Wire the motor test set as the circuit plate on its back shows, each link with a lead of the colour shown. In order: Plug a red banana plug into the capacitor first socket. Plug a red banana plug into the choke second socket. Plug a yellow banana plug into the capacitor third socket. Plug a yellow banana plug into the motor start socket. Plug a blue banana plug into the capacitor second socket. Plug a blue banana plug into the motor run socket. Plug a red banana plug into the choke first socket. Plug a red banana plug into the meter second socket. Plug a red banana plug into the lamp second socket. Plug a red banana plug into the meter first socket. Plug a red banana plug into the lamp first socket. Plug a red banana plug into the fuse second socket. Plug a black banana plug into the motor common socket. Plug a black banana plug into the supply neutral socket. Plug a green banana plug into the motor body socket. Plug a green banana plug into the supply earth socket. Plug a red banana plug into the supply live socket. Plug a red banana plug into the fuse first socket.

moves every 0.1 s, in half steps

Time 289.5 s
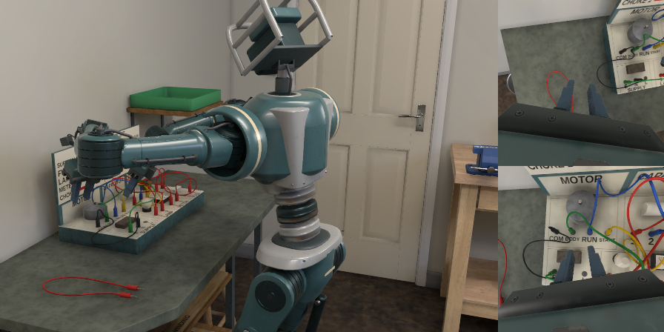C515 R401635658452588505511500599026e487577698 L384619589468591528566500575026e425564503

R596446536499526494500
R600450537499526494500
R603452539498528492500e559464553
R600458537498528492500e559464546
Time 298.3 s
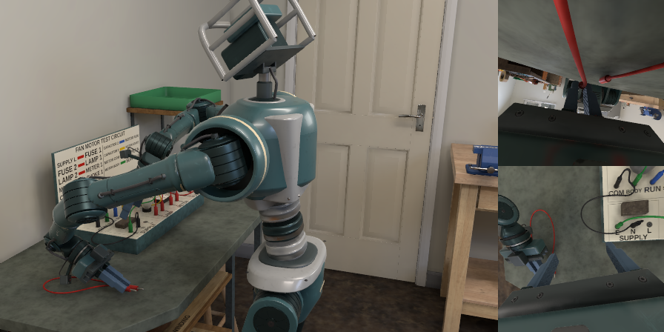C515 R414631602458590506516500599090e459572670 L421665556581555480525499597011e410591516

R511508483500494502500 L498408500510504525500
R515510476499494504500 L496400499513506530500e489404439
R518510471499492504500 L496394499514506534500
R520512471499490504500 L496392501514506536500
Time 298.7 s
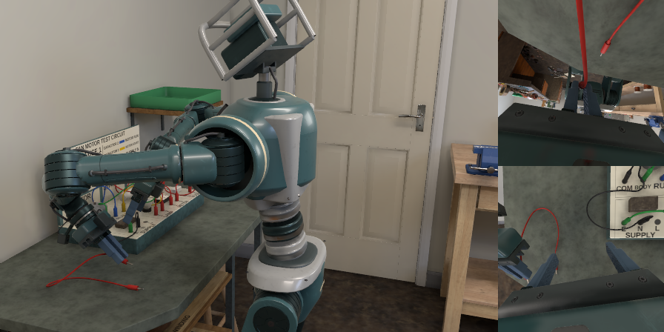C515 R417633597455589504511501599090e457574668 L420644556566573483529497596011e407572502

R520514471501490504500e489502486 L496392501514508536500
R522514469499490504500e488506482 L494386501514510538500e520412451
R521512467499490504500 L494388499514510538500e525418456
R525514466499488504500 L494388499513508538500e528424461
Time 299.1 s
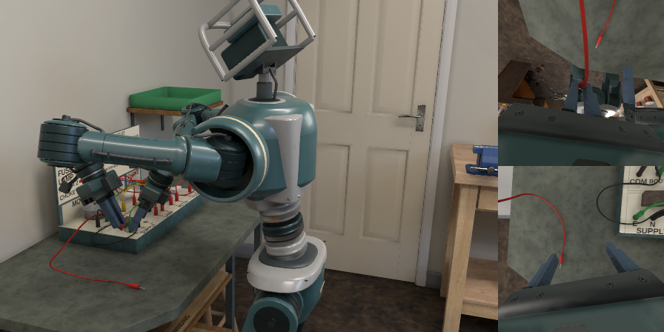C515 R421636591453588500504502600090e455576665 L419621556542590489536495593011e411554491

R523516466501488506500 L494390499513508538500e531432464
R523514466499490506500 L494390501511510541500
R523516466499490504500 L498392500509510543500
R523514466499490504500 L504402501508510547500
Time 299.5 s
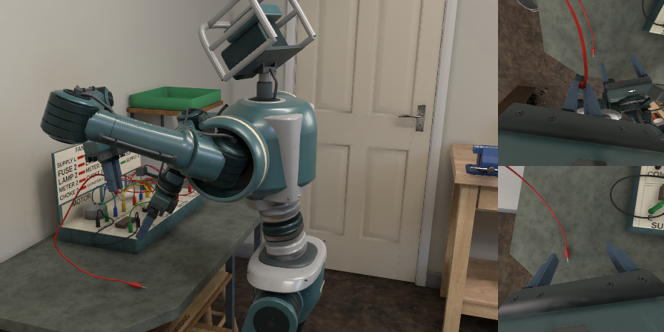C515 R426639584449586496496502600090e453579660 L417598556513599495543499590011e418540484

R523514466501490506500 L510412500505512552500
R523514466501490506500 L516422499504510556500e541438491
R522514469499490506500 L522430499500510557500e543436499
R520512471499490506500 L522436499499508551500e540442504
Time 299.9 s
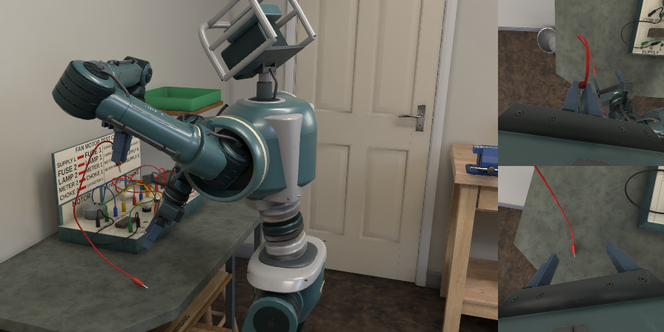C515 R431642577446584493489501599090e450582654 L420581556473596499547514587011e426527482

R520512471501490504500 L516438500498506539500
R517512474501492504500 L510440500501504522500
R515510476501494504500 L506442499500502510500
R514508480501494504500 L502444500
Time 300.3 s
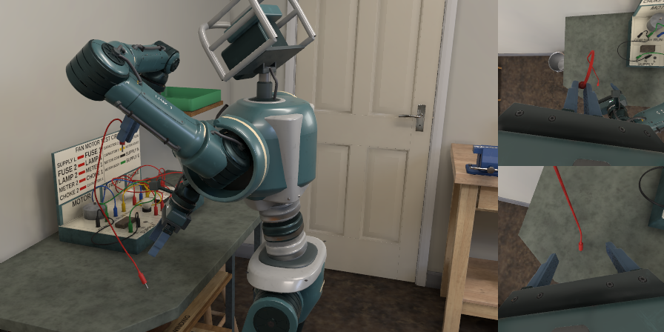C515 R435644571444582490483500599090e449585649 L423568556454589500546523586011e432520482

R509506486 L500448500
R506504490500496502500e495498489 L500456500
R504504491 L500470500
R505502493498498502500 L500484500
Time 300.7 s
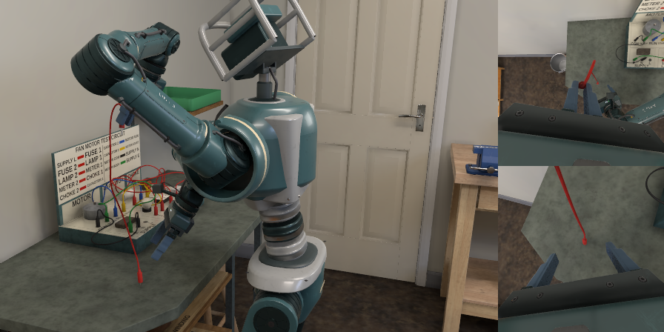C515 R436645569443581489480500598090e448586646 L423559556454589500546524586011e434518483

hold
hold
hold
hold
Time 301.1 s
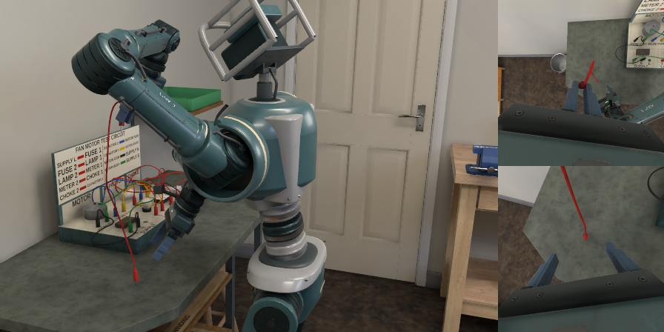C515 R437645568442581488480500598090e448586646 L423558556454589500546524586011e434518483

hold
L498502502
hold
hold
